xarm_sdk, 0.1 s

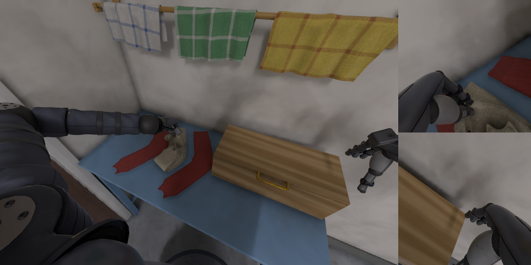R 499 -259 233, 0 0 -100, 100 0 0, 96, tips 15 -12 123, 21 106 124, 4 106 125, -13 107 122, -28 104 102. L 539 359 66, 18 2 -98, -98 -11 -18, 0, tips 16 -41 126, 23 -54 126, 6 -51 127, -12 -46 122, -27 -49 109. Base. Head 25 45. Camera 124 34 589, 64 30 -71, 42 -91 0
right.set_servo_cartesian([499.4, -259.5, 232.8, -180.0, 0.0, 90.0])
right.set_gripper_position(850)
right.move_thumb(14.9, -12.0, 123.1)
right.move_index(21.1, 105.6, 124.2)
right.move_middle(3.9, 106.3, 125.3)
right.move_ring(-12.6, 106.7, 121.6)
right.move_little(-28.2, 104.4, 102.2)
left.set_servo_cartesian([539.0, 359.3, 66.0, -169.7, 0.0, -83.4])
left.set_gripper_position(0)
left.move_thumb(16.5, -40.7, 125.8)
left.move_index(23.0, -53.9, 126.5)
left.move_middle(6.3, -51.0, 126.7)
left.move_ring(-12.3, -46.5, 121.9)
left.move_little(-27.2, -49.2, 109.3)
base.move(0.0, 0.0, 0.0)
head.move(24.9, 45.1)

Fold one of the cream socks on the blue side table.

right.set_servo_cartesian([499.5, -259.5, 232.7, -180.0, 0.0, 90.0])
left.set_servo_cartesian([534.0, 358.2, 70.1, -168.1, 0.0, -82.3])
left.set_gripper_position(5)
left.move_thumb(19.9, -81.5, 104.0)
left.move_index(18.7, -30.8, 115.1)
left.move_middle(5.2, -37.5, 118.8)
left.move_ring(-12.3, -46.4, 121.9)
left.move_little(-28.0, -49.5, 109.3)
